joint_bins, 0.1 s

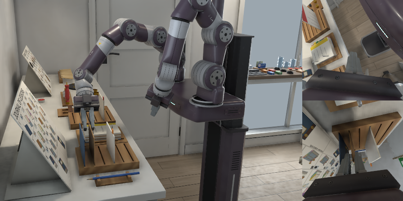R joints -19 45 21 74 -112 -46 58, 509 126 977, 1 71 -71, -100 1 0, 17. L joints 8 -10 38 138 65 35 -19, 242 98 1006, 3 -52 -85, -77 54 -36, 0. Torso joints 749. Base. Camera 645 1284 1426, -30 -91 -28, -95 30 3

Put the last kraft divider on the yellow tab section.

128 128 128 128 128 128 128 0 128 128 128 128 128 128 128 1 128 128 128 128
